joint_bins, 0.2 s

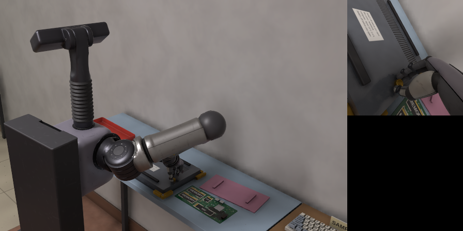R joints 120 39 35 133 34 48 -74, 419 -74 42, 0 0 -100, 97 22 0, 12, tips 12 26 105, 20 50 106, 6 52 106, -8 34 55. Torso joints 745. Base. Camera -711 -957 991, 71 56 -43, 63 -78 3

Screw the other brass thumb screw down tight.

115 114 148 124 157 173 171 0 130 139 123 127 122 125 128 122 125 128 128 126 127 128 128 128
